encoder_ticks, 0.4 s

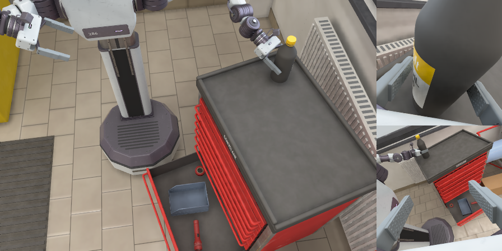R joints 99 55 -40 124 -65 40 -69, 372 -83 1402, 5 85 -52, 100 -8 -4, 104. L joints 99 129 -127 109 11 -19 -99, 290 733 1063, 74 58 -34, 62 -79 0, 90. Torso joints 818. Camera 1189 203 2186, -51 6 -86, 14 99 -1
3172,2672,1594,3460,1307,2504,1264,104,3170,3517,605,3285,2170,1827,926,90,818

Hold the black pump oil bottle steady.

3172,2672,1594,3460,1307,2504,1264,104,3172,3517,601,3283,2174,1829,923,39,818
